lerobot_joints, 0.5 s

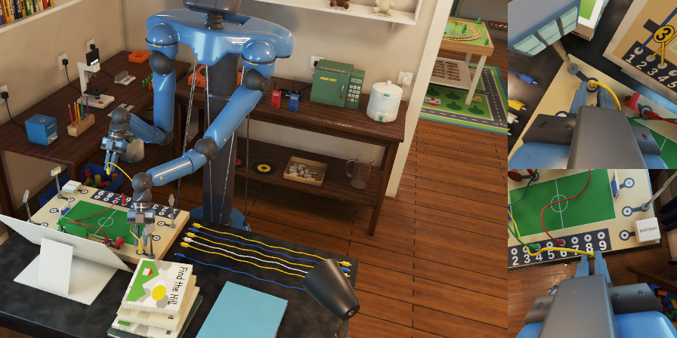R joints 17 -4 139 9 -104 -12, 448 -291 144, 53 0 -85, 0 -100 0, 12. L joints -25 45 49 -24 -72 49, 734 -2 63, 50 18 -85, 34 -94 0, 22. Torso joints 597. Base. Camera 1935 696 1306, -81 -20 -55, -29 95 8
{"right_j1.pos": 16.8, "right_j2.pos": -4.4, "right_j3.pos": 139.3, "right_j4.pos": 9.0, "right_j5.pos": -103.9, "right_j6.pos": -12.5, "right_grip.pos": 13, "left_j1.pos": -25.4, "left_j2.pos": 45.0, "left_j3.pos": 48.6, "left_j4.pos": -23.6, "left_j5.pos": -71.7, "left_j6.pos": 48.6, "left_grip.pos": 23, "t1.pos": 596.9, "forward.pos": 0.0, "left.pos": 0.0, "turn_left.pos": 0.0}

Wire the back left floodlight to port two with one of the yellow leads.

{"right_j1.pos": 16.8, "right_j2.pos": -4.4, "right_j3.pos": 139.3, "right_j4.pos": 9.0, "right_j5.pos": -104.0, "right_j6.pos": -12.5, "right_grip.pos": 0, "left_j1.pos": -28.8, "left_j2.pos": 39.1, "left_j3.pos": 69.5, "left_j4.pos": -23.7, "left_j5.pos": -86.8, "left_j6.pos": 45.9, "left_grip.pos": 37, "t1.pos": 596.8, "forward.pos": 0.0, "left.pos": -0.1, "turn_left.pos": 0.0}
